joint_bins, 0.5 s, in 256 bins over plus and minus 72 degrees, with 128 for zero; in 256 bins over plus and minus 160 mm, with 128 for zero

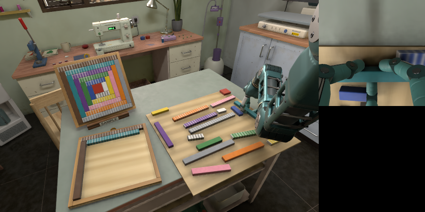R joints 62 21 83 11 -66 163, 324 -419 24, 0 0 -100, -69 72 0, 30, tips 0 -22 152, 19 11 152, -21 12 152. Torso joints 695. Base. Camera 73 330 583, 64 -48 -60, -64 -76 -7

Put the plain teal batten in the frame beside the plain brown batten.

122 128 147 132 108 125 26 128 128 128 128 128 128 128 128 128 128 128 128 128
